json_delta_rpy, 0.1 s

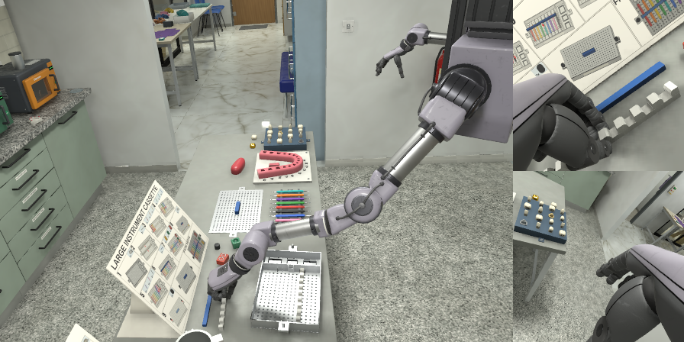R 488 -630 332, 0 0 -100, 100 0 0, 96, tips 15 -12 123, 26 105 124, 5 106 125, -16 106 122, -40 102 103. L 508 653 17, 0 1 -100, -84 -55 0, 7, tips 15 -36 124, 21 -58 125, 5 -58 125, -11 -40 59, -27 -38 54. Base. Camera -135 1263 946, 53 -68 -50, -81 -58 -8

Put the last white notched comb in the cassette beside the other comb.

{"left": {"position": {"x": 0.1, "y": -0.3, "z": 8.3}, "grip": 0.00}}
